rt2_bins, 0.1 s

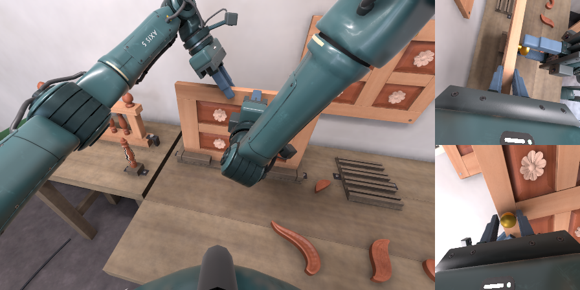R 531 -93 262, 97 -24 1, 2 4 -100, 38. L 574 -34 274, -14 -56 -82, -97 23 0, 20. Base. Head 0 42. Camera 113 0 500, 74 0 -67, 0 -100 0

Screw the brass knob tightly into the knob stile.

0 128 128 128 120 130 127 255 128 128 128 128 128 128 255 128 128 128 128 128
